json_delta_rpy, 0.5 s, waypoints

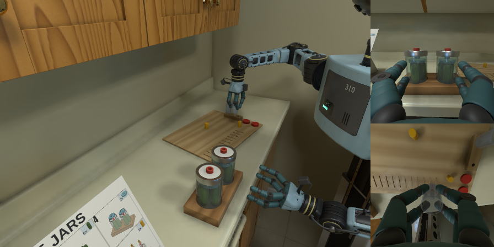R 331 -436 163, 0 -1 -100, -63 -78 0, 10, tips 20 -13 129, 19 14 130, -19 12 129, -19 -12 129. L 359 76 115, 86 -48 17, -49 -87 0, 96, tips 19 57 131, 19 -56 131, -19 -56 131, -19 56 131. Base. Camera 576 637 622, 1 -89 -46, -100 0 -3

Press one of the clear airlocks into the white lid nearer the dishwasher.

{"right": {"position": {"x": 69.5, "y": 194.2, "z": 45.1}, "rotation": {"roll": 0.4, "pitch": -0.2, "yaw": 21.0}, "grip": 0.00, "thumb": {"thumb_x": -1.1, "thumb_y": 15.7, "thumb_z": -7.5}, "index": {"index_x": 1.0, "index_y": -26.9, "index_z": -15.0}, "middle": {"middle_x": 1.0, "middle_y": -23.0, "middle_z": -13.0}, "ring": {"ring_x": 1.0, "ring_y": 25.1, "ring_z": -14.0}}, "left": {"position": {"x": 0.6, "y": 0.3, "z": -0.2}, "rotation": {"roll": 0.0, "pitch": 0.1, "yaw": 0.0}, "thumb": {"thumb_x": 0.0, "thumb_y": 0.8, "thumb_z": -0.1}, "middle": {"middle_x": 0.0, "middle_y": -0.5, "middle_z": -0.2}, "ring": {"ring_x": 0.0, "ring_y": 0.3, "ring_z": -0.2}}, "base": {"forward": -0.1, "left": 0.1, "turn_left": 0.0}}
